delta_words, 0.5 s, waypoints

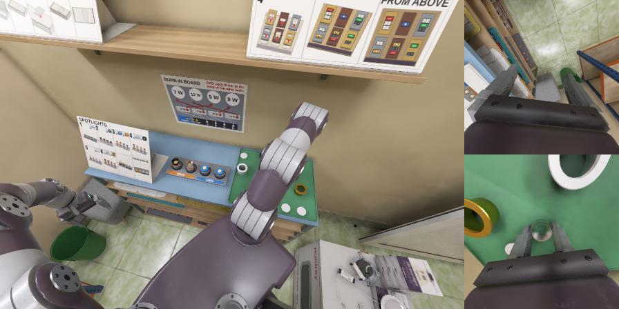R 275 797 437, -1 100 -1, -97 0 23, 42. L -570 688 211, 0 100 0, -74 0 -67, 94. Base. Head -42 53. Camera 817, 0 80 60, 100 0 0

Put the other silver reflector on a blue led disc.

R left 21 up 44 away 3 close 6 L right 0 tipaway 0 B500500500 E501500
